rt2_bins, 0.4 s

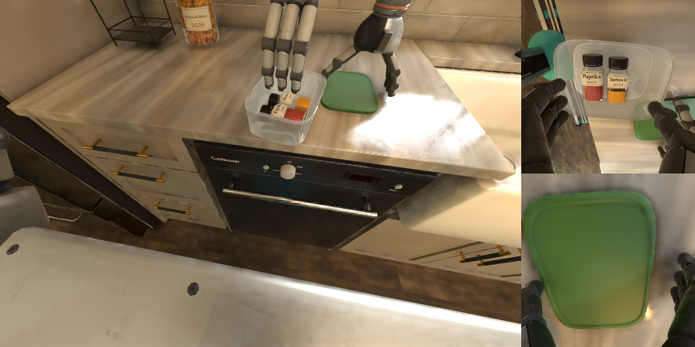R 622 -153 17, 0 1 -100, -1 -100 -1, 126, tips 0 -89 136, 23 87 139, 0 87 139, -23 87 139. L 470 15 122, -1 -3 -100, 98 -21 0, 103, tips 0 61 145, 23 -60 147, 0 -60 147, -23 -60 147. Base. Camera 121 12 271, 56 10 -82, 17 -98 0

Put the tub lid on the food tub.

0 128 129 121 128 128 128 0 128 131 131 128 128 128 128 128 128 128 128 128 128 128 128 128 128 128 47 128 128 128 128 128 128 128 128 128 128 128 128 128 128 128
